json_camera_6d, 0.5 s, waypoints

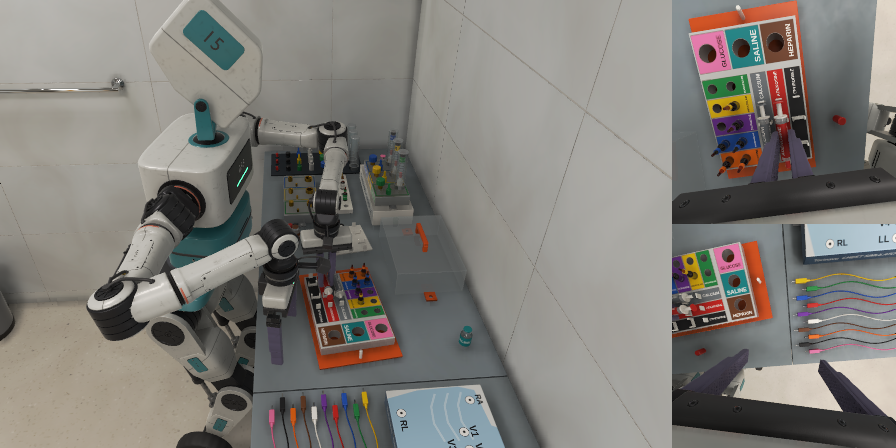R -112 239 1088, -2 82 58, -13 57 -81, 128. L -28 157 1382, -2 82 57, -98 10 -18, 16. Base. Camera 994, 2 -82 -58
{"right": {"position": [-0.112, 0.239, 1.088], "rotation": [0.991, 0.093, -0.097, -0.133, 0.570, -0.811], "gripper": 0.128}, "left": {"position": [-0.028, 0.157, 1.382], "rotation": [0.202, 0.564, -0.800, -0.979, 0.099, -0.177], "gripper": 0.016}, "base": [0.000, 0.000, 0.000]}

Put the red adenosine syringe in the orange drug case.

{"right": {"position": [-0.112, 0.239, 1.088], "rotation": [0.991, 0.093, -0.097, -0.134, 0.570, -0.810], "gripper": 0.128}, "left": {"position": [-0.029, 0.164, 1.386], "rotation": [0.202, 0.570, -0.796, -0.979, 0.129, -0.157], "gripper": 0.013}, "base": [0.000, 0.000, 0.000]}
